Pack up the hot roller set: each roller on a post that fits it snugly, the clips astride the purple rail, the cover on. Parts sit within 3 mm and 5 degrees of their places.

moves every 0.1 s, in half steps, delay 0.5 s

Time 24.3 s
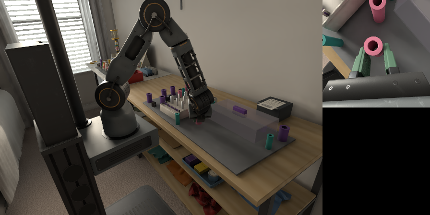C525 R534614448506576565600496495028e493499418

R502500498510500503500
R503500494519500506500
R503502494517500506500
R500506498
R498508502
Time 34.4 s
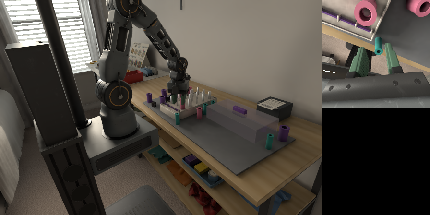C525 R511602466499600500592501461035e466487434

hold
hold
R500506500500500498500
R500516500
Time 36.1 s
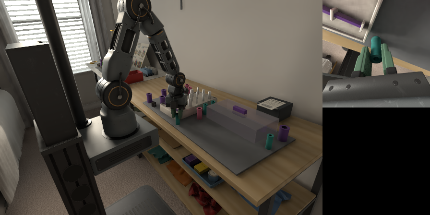C525 R508615459500600500592500461022e474491437

R500496500
R500476502
R500452504
R501426510500502500500
R503412522500506500500
R505412540500510500500
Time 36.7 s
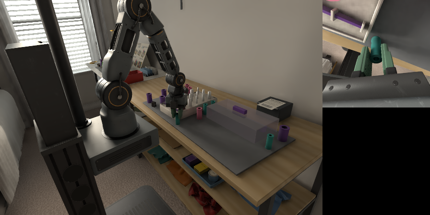C525 R509615459500600500592500461022e474491437

R507424558500512500500
R507444576500516502500
R509464590500520502500
R510482596500520500500
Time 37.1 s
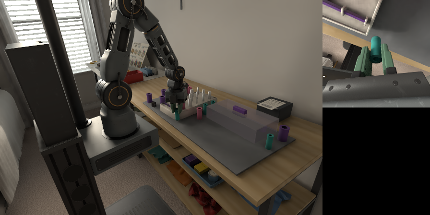C525 R509606460501600500592499461022e467487433

R509494592500520500500
R507508572502516500500
R504520552502512500500
R501520526
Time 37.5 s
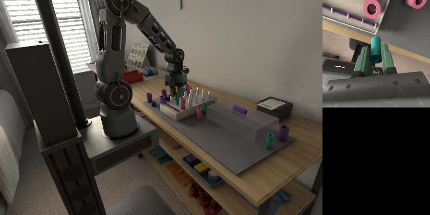C525 R510590471501600500588499453022e459485431

R501514510
hold
hold
R500500500
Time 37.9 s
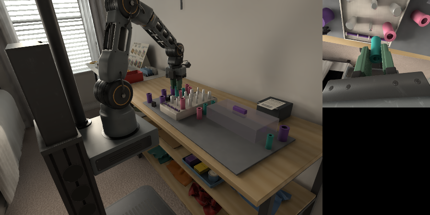C525 R511588489500600499581500441022e465488440

hold
R500502500
R500506500
R500512500
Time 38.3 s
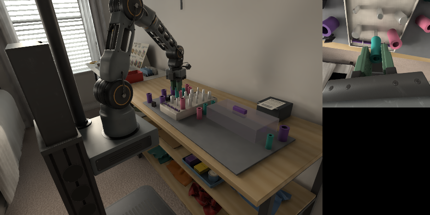C525 R511591493500600500579500439022e467490443

R500516500
R500520500
R498530500
R500538500
R500542500
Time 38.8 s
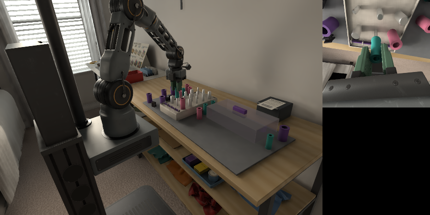C525 R511592493500600500579500439022e467490443

R500540500
R500530500
R500518500
hold
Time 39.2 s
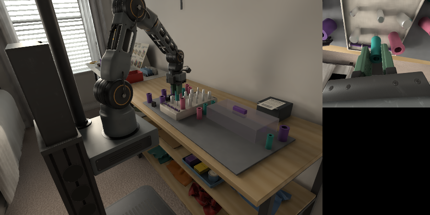C525 R511597493500600500579500439022e469491445

hold
R500502500500500500510
R500502500500500500507
hold
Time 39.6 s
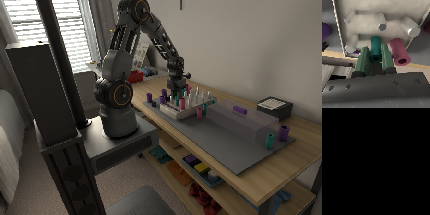C525 R511605493500600500579500439022e472494449

hold
R500496500
R500474498
R498448500
R491432509
R479432523500502500519
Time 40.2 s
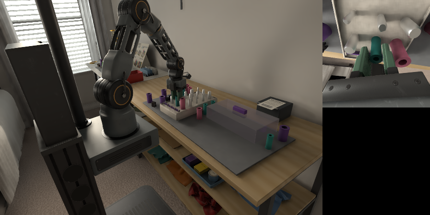C525 R511605493500600500579500439030e472494449

R459464545
R441500564
R432524571
R430528571
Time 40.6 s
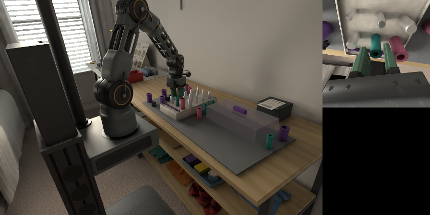C525 R511600493500600500579500439029e470492447

R430530571
R433532573
R432534571
R432534569
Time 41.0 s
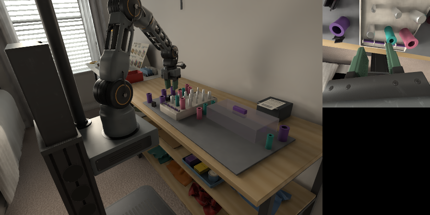C525 R503592501500600500579500438041e465491446

R434534569
R438532566
R448526555
R459520541
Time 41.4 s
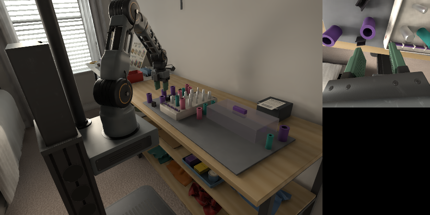C525 R489598516500600500579499438048e462495456

R475512525
R488506514
hold
hold
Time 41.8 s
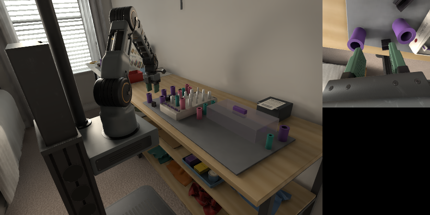C525 R475605530500600500579499438048e458501467

hold
R500508500
R498518500
R498540500
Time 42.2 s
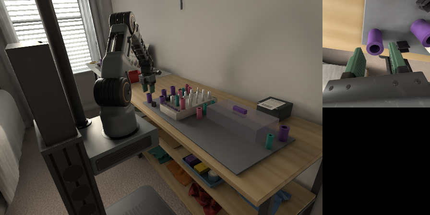C525 R468608536500600500579500438048e456504472

R500556500
R500534500
R500500500502500500483
R500486498
R500496498
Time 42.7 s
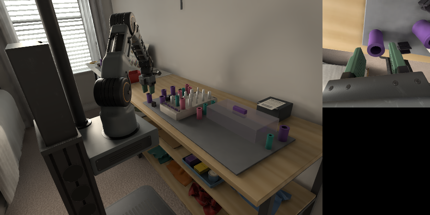C525 R468609537500600500579500438048e456505473

hold
hold
hold
hold
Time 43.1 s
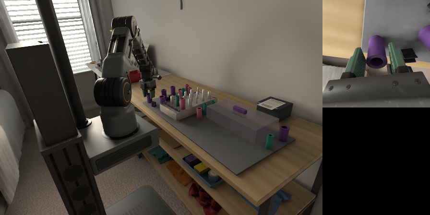C525 R468616537500600500579500438048e457508476

hold
R500500500500500500494
hold
hold
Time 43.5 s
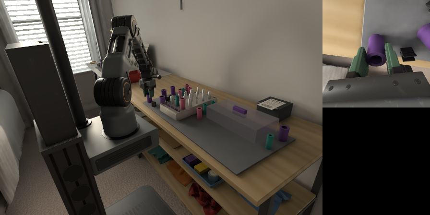C525 R468615536500600501579500438035e457508475

R504472498
R509446493
R531430474500506500500
R553434453498512500500
R569442437498514500500
R574454430498516500500
R578464428498516500500
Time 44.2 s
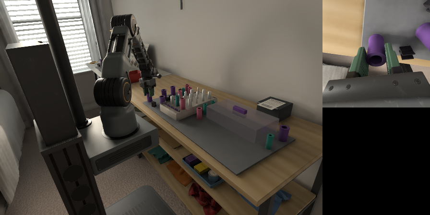C525 R469612536500600501579500439035e456507474

R580468428498516500500
R580470428498516500500
R574474430500516498500
R563484442500512498500
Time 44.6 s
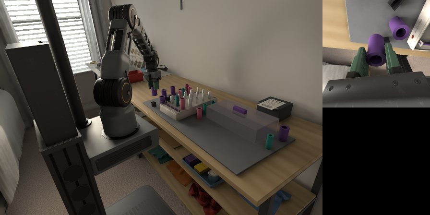C525 R480599526500600501574500433035e459498464

R547492456498510500500
R529502476498506500500
R513506490
R502506498
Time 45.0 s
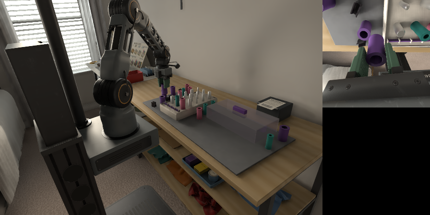C525 R496592511499600500565501424035e463493453

hold
R500500500
hold
R500500500
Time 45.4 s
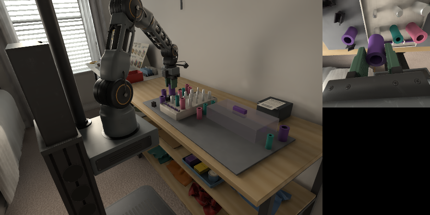C525 R505591504500600500561500421035e466491448

R500506500
R500514498502500498500
R500520498
R498522498
R500530500
R500538500
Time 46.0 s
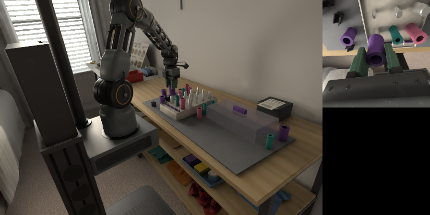C525 R505591504500600500561500421035e466491448

R500544500
R500542500
R500530500
R500516500
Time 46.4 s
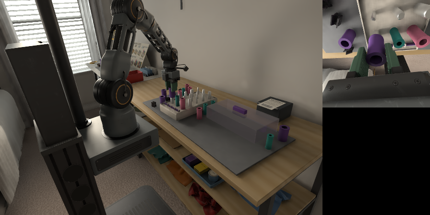C525 R505596503501600500561500421035e467492449

hold
hold
R500504500500500500510
R500504500500500500507
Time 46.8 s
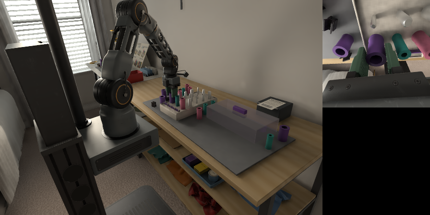C525 R505605503501600500561500421035e470495453

hold
hold
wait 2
R500486500
R500462500
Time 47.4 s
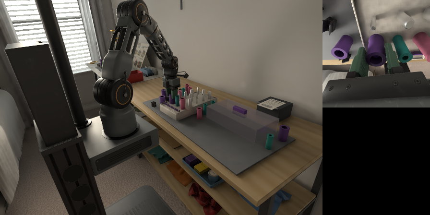C525 R505605503501600501561500421035e470496454

R498438502
R495422507
R482442520500500500506
R465488541
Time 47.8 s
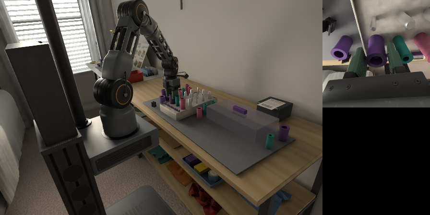C525 R505606503501600500561500421042e470496454

R454532554
R453554558
R458558550500502502500
R467554538
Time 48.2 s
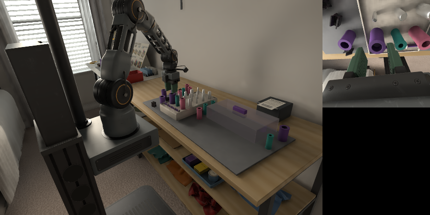C525 R504595504501600501561500421042e466492449

R477544527
R486532516
R493518507
R498508502
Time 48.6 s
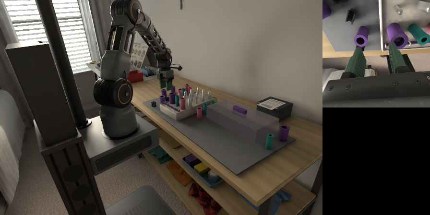C525 R496598514501600500561500421048e465495455

hold
R500500500
hold
R500504500
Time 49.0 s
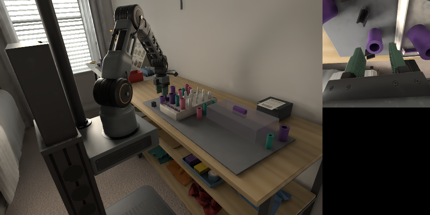C525 R490607520500600500560500420048e465500463

R500510500498498500500
R500528500
R498550500
R500546500
R500514500
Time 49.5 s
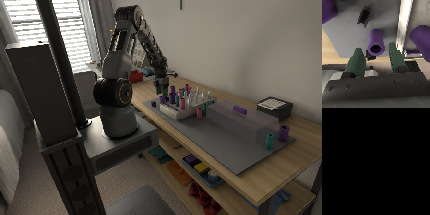C525 R490608520500600500560500420048e465500464

R500490500502500500483
hold
hold
hold
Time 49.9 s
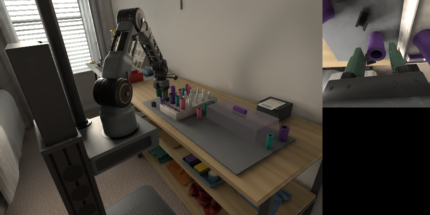C525 R490614520500600499561500421048e467503467

hold
hold
hold
R500502500500500500494
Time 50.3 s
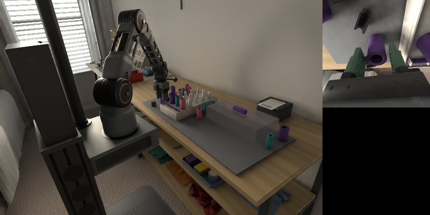C525 R490615520500600500561500421048e467503467

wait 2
R502474498
R504444498
R509414493
R518402486
R533402474
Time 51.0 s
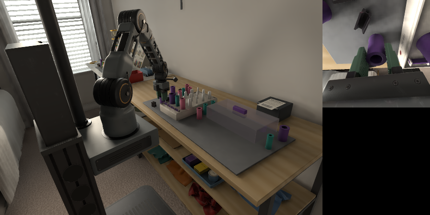C525 R490615520500600500561500421035e467503467

R547414460
R564440448
R577466438
R584490431
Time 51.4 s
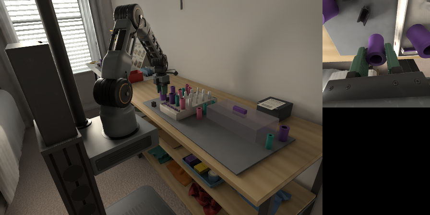C525 R491602519500600500561500421035e465499462

R584504431
R582512431498502498500
R579514436
R566516447
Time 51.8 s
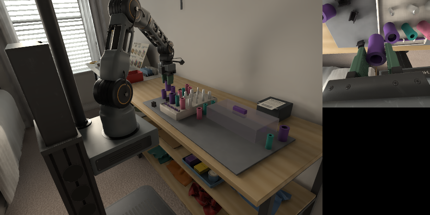C525 R502587510500600501561501421035e464492450

R548520462
R526518479
R511512491
hold
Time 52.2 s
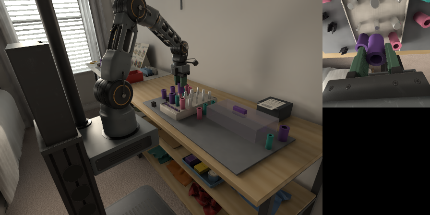C525 R519587496500600500560500420035e469492445

hold
hold
R500508500
R502514500502500502500
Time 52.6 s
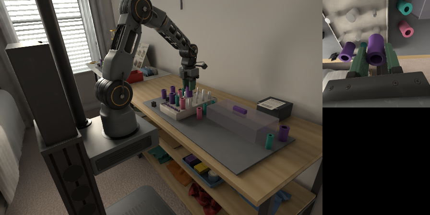C525 R528591489500600500560500420035e475493444

R502518500
R500520500
R500530500
R500540502
R500544500
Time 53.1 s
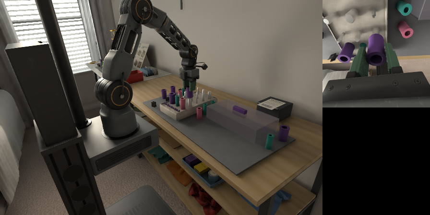C525 R528591489501600500560499420035e475493444

R500540500
R500528500
R500516500
R500506500
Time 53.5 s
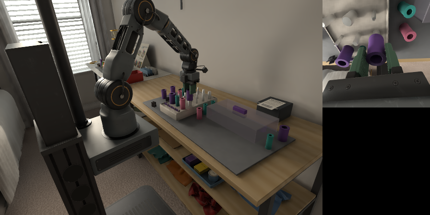C525 R528596489500600500560501420035e477495446

hold
hold
R500502500500500500510
R500502500500500500507
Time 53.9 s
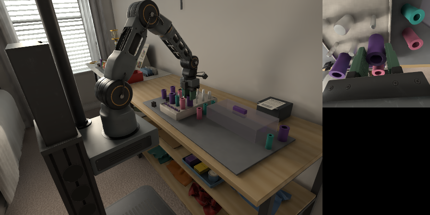C525 R529604489500600500560500420035e481498449

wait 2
R500488500
R500466498
R501440496
R503422492
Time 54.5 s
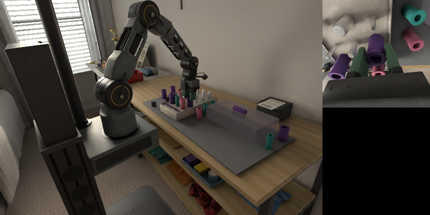C525 R529605489500600500560500420037e481498449

R511442476
R522490453
R531534438
R532556435
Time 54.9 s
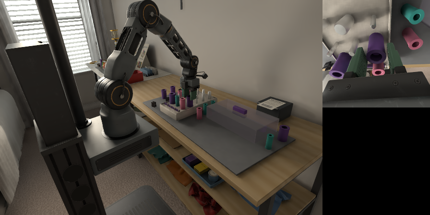C525 R529602489500600500560500420042e480497448

R527560442500498500500
R520554453
R514542468
R508530483
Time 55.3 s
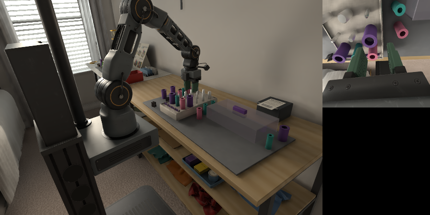C525 R531592484500600501560500420042e476493442

R505518491
hold
hold
hold
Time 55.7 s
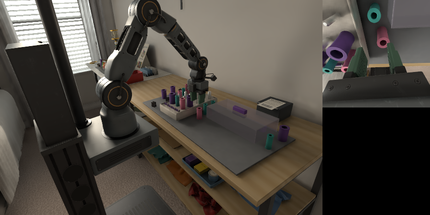C525 R537604472500600501561501421042e483496441

hold
R500508500498500500500
R500518500
R500538502
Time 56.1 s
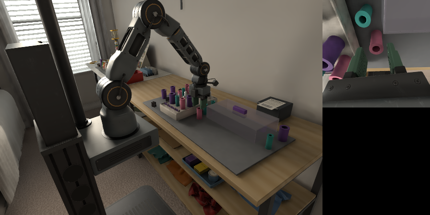C525 R538608470500600501561501421042e486498441

R500550500
R500532500
R500500500500502498482
hold
R500496500500500500500
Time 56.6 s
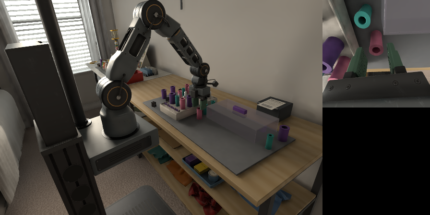C525 R538610470500600500561500421042e487499442

hold
hold
hold
hold
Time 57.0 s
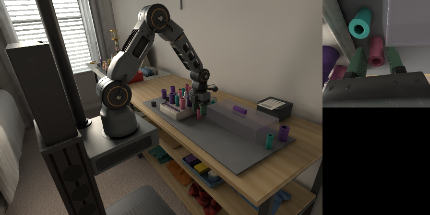C525 R538616470500600500560500420042e490501444

hold
R500500500500500500494
hold
hold
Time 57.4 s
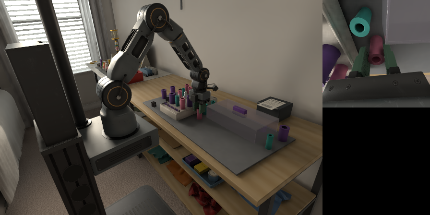C525 R538615470500600500560500420028e490501443

R500474500
R498446502
R495418509
R492406515
R484404530
R475412545
R464438567
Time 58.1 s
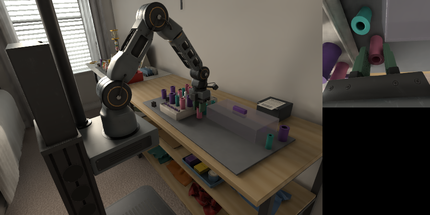C525 R538612470500600500560500420028e489500443

R458466582
R455492590
R456506586502500500500
R464520567
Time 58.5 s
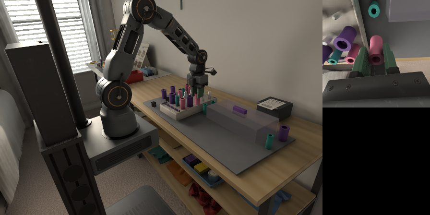C525 R535593474500600500560500420028e479493439

R473528546
R487524524
R495516509
R500506502
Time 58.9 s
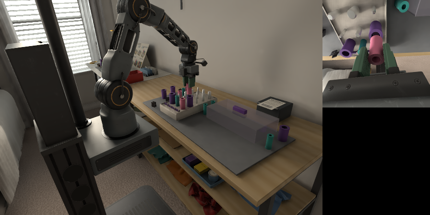C525 R526586491500600499560499420028e473492443

hold
hold
hold
R500506500
